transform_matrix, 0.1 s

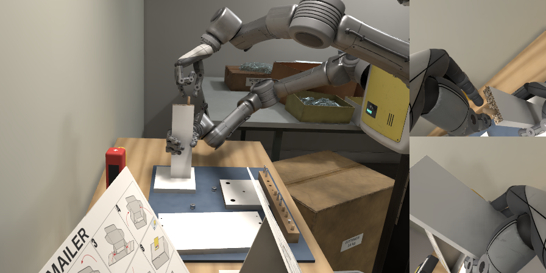R 716 -64 155, -16 99 -4, 99 16 -1, 22, tips 15 28 131, 25 71 132, 7 60 133, -11 68 128. L 706 -96 312, -4 25 -97, -100 0 4, 5, tips 16 -35 135, 17 -67 136, 7 -47 80, -11 -43 71. Base. Camera 805 1023 590, -13 -93 -35, -99 12 6
right matrix: 0.002 0.988 -0.155 0.716 0.036 0.155 0.987 -0.064 0.999 -0.007 -0.035 0.155; gripper: 0.022; thumb: 0.015 0.028 0.131; index: 0.025 0.071 0.132; middle: 0.007 0.060 0.133; ring: -0.011 0.068 0.128
left matrix: -0.005 -0.999 -0.037 0.706 -0.969 -0.004 0.246 -0.096 -0.246 0.037 -0.969 0.312; gripper: 0.005; thumb: 0.016 -0.035 0.135; index: 0.017 -0.067 0.136; middle: 0.007 -0.047 0.080; ring: -0.011 -0.043 0.071
base: 0.000 0.000 0.000

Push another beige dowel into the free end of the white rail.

right matrix: 0.002 0.988 -0.154 0.716 0.036 0.154 0.987 -0.064 0.999 -0.008 -0.035 0.153; gripper: 0.007; thumb: 0.008 0.066 0.116; index: 0.024 0.058 0.129; middle: 0.006 0.055 0.130; ring: -0.011 0.063 0.127
left matrix: -0.011 -1.000 -0.019 0.699 -0.990 0.008 0.141 -0.094 -0.141 0.020 -0.990 0.319; index: 0.016 -0.066 0.136; middle: 0.007 -0.047 0.079; ring: -0.011 -0.044 0.071
